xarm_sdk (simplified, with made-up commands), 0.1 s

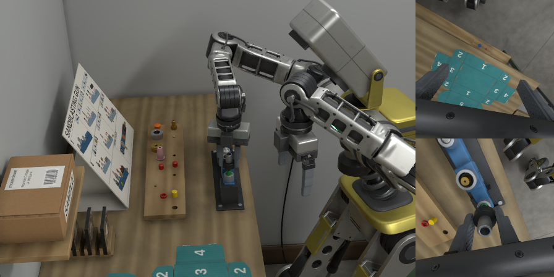R 360 -123 134, 1 0 -100, -87 49 -1, 33. L 350 270 355, 0 0 -100, 0 100 0, 110. Camera 891 1368 1244, -25 -80 -55, -95 32 -3
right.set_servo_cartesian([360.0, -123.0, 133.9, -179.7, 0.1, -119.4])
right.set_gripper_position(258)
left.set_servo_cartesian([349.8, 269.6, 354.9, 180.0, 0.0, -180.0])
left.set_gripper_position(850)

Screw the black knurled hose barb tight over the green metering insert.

right.set_servo_cartesian([359.9, -124.4, 129.9, -179.7, 0.1, -119.4])
right.set_gripper_position(168)
left.set_servo_cartesian([349.8, 269.4, 354.8, 180.0, 0.0, -180.0])
